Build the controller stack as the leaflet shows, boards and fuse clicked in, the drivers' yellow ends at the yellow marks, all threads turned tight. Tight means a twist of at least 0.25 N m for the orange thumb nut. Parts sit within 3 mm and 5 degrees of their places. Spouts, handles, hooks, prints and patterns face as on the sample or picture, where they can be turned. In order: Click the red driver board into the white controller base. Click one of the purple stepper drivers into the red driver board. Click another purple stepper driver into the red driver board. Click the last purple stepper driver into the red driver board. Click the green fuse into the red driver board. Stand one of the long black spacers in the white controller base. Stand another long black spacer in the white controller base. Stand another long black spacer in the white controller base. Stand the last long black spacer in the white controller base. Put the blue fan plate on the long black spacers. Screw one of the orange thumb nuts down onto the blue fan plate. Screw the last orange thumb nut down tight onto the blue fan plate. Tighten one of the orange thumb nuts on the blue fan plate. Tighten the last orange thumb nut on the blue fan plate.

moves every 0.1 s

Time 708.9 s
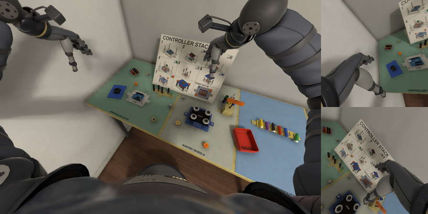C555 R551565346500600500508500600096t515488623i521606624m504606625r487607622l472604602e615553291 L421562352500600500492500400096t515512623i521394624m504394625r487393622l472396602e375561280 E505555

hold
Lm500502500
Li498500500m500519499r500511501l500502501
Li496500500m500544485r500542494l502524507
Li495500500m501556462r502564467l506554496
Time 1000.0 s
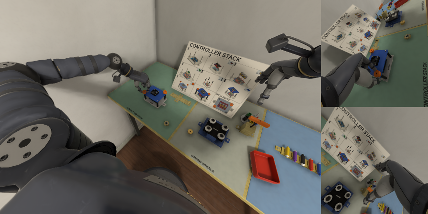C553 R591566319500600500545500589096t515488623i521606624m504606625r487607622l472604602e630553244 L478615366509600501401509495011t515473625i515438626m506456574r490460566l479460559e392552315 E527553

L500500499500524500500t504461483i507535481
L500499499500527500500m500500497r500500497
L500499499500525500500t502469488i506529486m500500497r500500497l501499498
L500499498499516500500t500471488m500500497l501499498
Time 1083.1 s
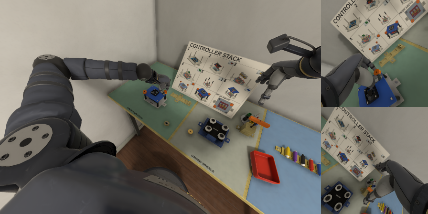C553 R591566318500600500545500589096t515488623i521606624m504606625r487607622l472604602e630553243 L508615366506600506427509432006t525468624i515438625m506455563r490457556l478458550e409554330 E527553

L500500502500509500500
L500500502500514500500
L498500504500511500500
hold
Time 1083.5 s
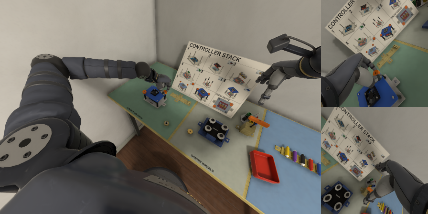C553 R591566318500600500545500589096t515488623i521606624m504606625r487607622l472604602e630553243 L508615365507600505419508442006t523467624i515438625m506455563r490457556l478458550e408554330 E527553

hold
hold
L497500505501500500500
hold
hold
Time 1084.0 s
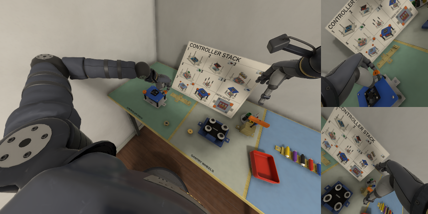C553 R591566318500600500545500589096t515488623i521606624m504606625r487607622l472604602e630553243 L508615365507600505419509442006t523467624i515438625m506455563r490457556l478458550e408554330 E527553

L499501501500500500500
hold
hold
Lt489464481
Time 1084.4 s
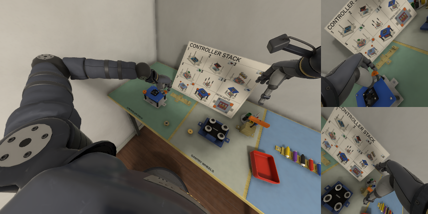C553 R591566318500600500545500589096t515488623i521606624m504606625r487607622l472604602e630553243 L509616364508600504419509442004t519467623i517440625m506455563r490457556l478458550e409554330 E527553

hold
hold
Lt507466482i504525483
Lt509465482i503516489
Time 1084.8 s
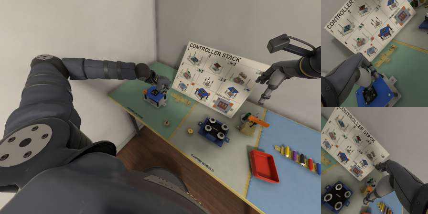C553 R591566318500600500545500589096t515488623i521606624m504606625r487607622l472604602e631553244 L508616364507600504419508442000t509461621i521471609m506455563r490457556l478458550e409554330 E527553

Lt510469485i501502500l500500501
R504502501 L508498503t507486495i499489508m500500503r500501502l501501503
R505501498 L510498499t505513504i496470513m500502507r500500505
Lt506531508i496458514m500500507r500502506l500501505
